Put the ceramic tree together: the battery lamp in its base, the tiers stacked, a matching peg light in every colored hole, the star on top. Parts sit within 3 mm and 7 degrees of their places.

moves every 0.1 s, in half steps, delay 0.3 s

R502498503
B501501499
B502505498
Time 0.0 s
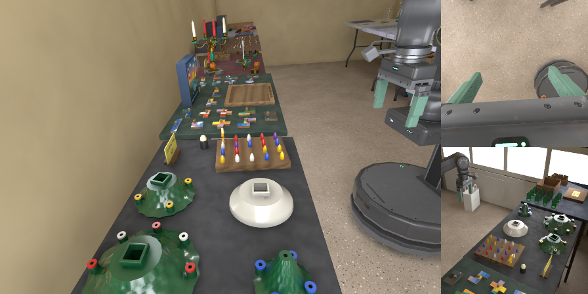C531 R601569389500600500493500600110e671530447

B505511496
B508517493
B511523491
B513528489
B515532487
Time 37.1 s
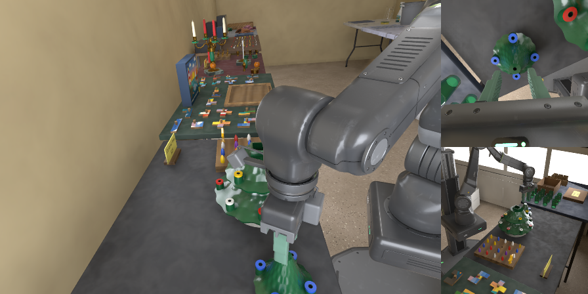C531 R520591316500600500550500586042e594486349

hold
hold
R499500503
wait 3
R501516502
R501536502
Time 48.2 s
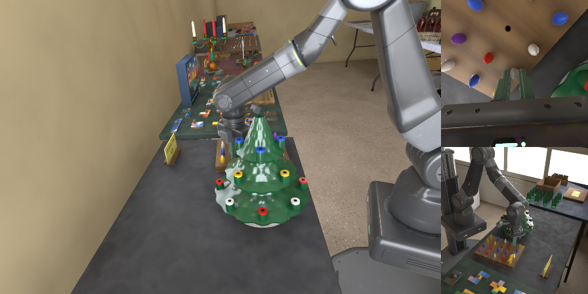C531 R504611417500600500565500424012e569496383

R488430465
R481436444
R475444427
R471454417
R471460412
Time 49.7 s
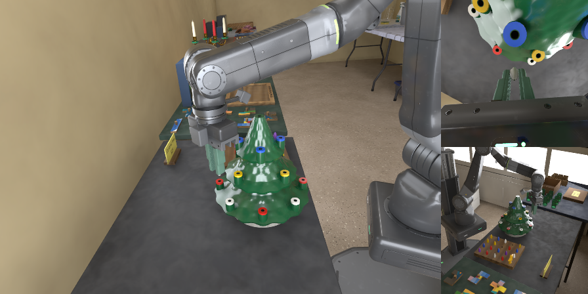C531 R492583362500600500565500424012e578490362

R512514500
R505504501
hold
hold
hold
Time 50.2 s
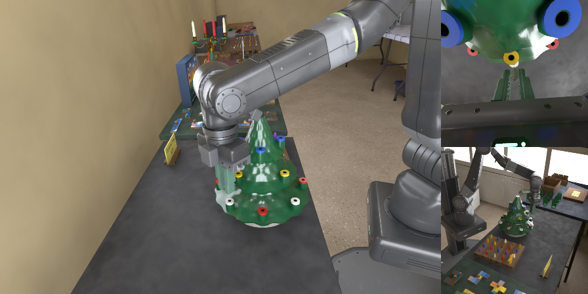C531 R496589355500600500565500424012e580490359

hold
R502498503
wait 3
R504506502
R505512504
R502510503
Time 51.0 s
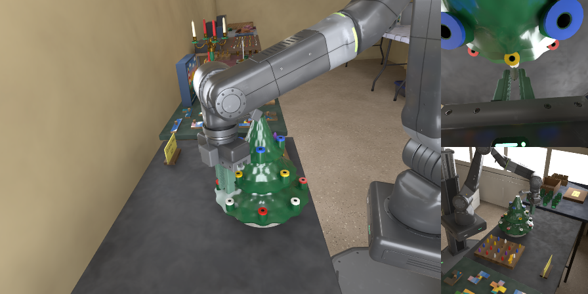C531 R496589356500600500565500424012e580490359

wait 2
R503498501
R503500501
R502508499
R502518499
R502518499
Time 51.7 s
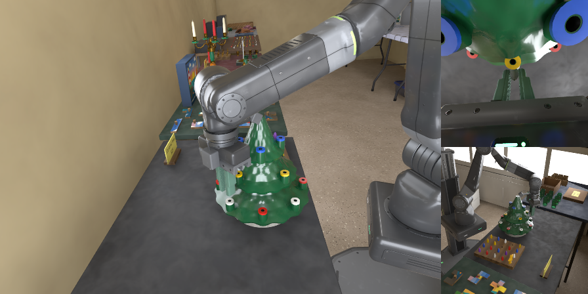C531 R497591356500600500565500424012e579490359

R503516501
R503514501
R503516501
R503520501
R503520501
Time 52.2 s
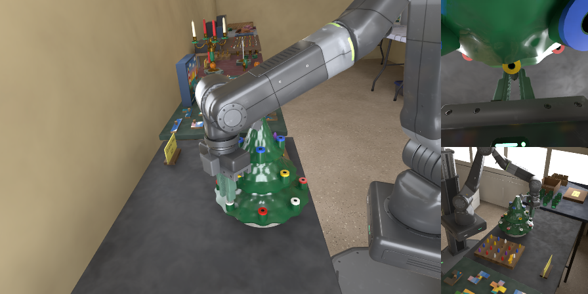C531 R496595356500600500565500424012e577491358

R503516501
R503510501
R503506501
R503500501
R503498501
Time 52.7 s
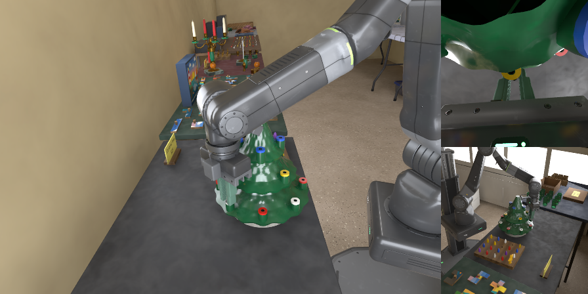C531 R496598356500600500565500424012e576491358

hold
hold
R503498501500502500515
hold
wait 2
R501498502
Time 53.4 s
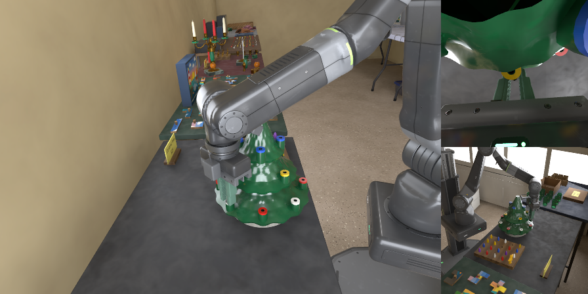C531 R496598356500600500564500423012e576491358

hold
R495488499
R483468491
R474454504500494500500
R468448536500484500500
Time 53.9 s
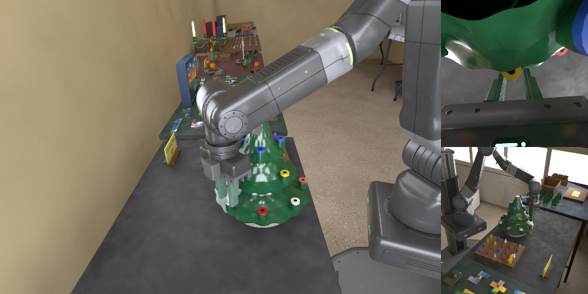C531 R496597356500600500564500423027e576491358

R471456568500476500500
R484470594500472500500
R498482606500470500500
R510492610500470500500
R519502610500470500500
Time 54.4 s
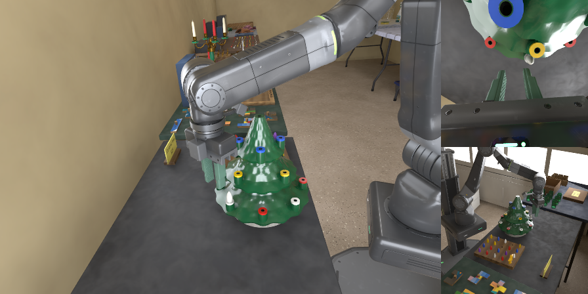C531 R489587362500600500572500430027e575492361

R525508608501470502500
R533514606501470502500
R538518603502470499500
R540524602502470499500
R540528599500470500500
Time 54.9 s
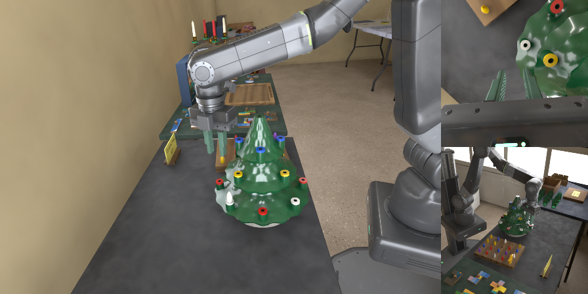C531 R492586395500600499590500456027e575491374

R538536591500470500500
R534546580503472501500
R524548560503478501500
R515542533500486500500
R507528512
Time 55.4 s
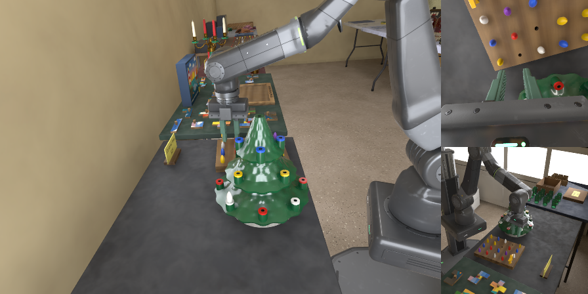C531 R502595421500600499599500483027e574493384

R504512502
hold
hold
hold
hold
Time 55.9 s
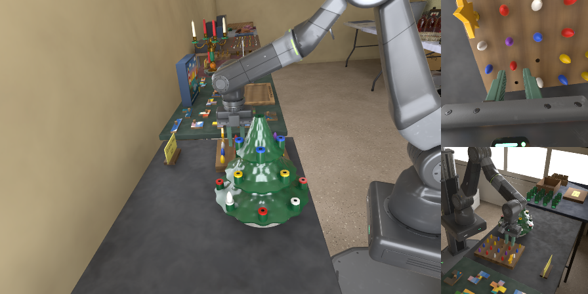C531 R505603428500600500600500492027e572494387

R501498497
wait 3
R500520500
R500538500
R500540500
R502528499
